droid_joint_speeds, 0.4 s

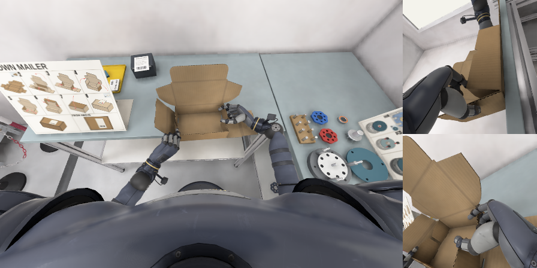R joints -7 14 2 99 94 -56 -2, 457 -111 913, -4 98 -21, 100 5 6, 28, tips 28 20 124, 19 82 126, 6 43 72, -10 40 65, -21 39 59. L joints -32 25 -20 116 -7 25 -45, 378 109 918, 99 -7 -13, -1 87 -50, 23, tips 15 -19 126, 16 -69 128, 6 -44 69, -9 -40 61, -21 -40 55. Torso joints 758. Base. Head -2 64. Camera 110 0 1448, 44 -2 -90, -4 -100 0

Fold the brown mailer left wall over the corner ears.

[0.00, 0.00, 0.00, 0.00, 0.00, 0.00, 0.00, 0.60, 0.000, 0.000, 0.000, 0.000, 0.000, 0.000, 0.000, 0.000, 0.000, 0.000, 0.000, 0.000, 0.000, 0.000, 0.000, 0.00, 0.00, 0.00, 0.00, 0.00, 0.00, 0.00, 0.82, 0.000, -0.006, 0.001, 0.000, 0.000, 0.000, 0.000, 0.000, 0.000, 0.000, 0.000, 0.000, 0.000, 0.000, 0.000, 0.000, 0.000, 0.000, 0.000, 0.00, 0.00]
